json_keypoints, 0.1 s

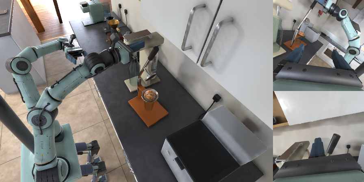R 522 12 1390, 99 15 -1, 15 -99 0, 0. L 270 288 1200, 34 -94 -7, -87 -34 35, 94. Camera 255 -489 1762, 27 57 -78, 90 -44 -1
{"right": {"points": [403.1, -5.8, 1390.9, 520.3, 21.9, 1390.2, 523.3, 2.1, 1390.1]}, "left": {"points": [228.7, 400.2, 1208.0, 219.9, 268.1, 1219.3, 319.5, 307.4, 1179.9]}}

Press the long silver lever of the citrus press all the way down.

{"right": {"points": [438.1, -9.8, 1386.0, 555.2, 18.1, 1384.3, 558.3, -2.0, 1384.2]}, "left": {"points": [229.1, 400.3, 1207.9, 220.3, 268.2, 1219.3, 319.9, 307.4, 1179.9]}}
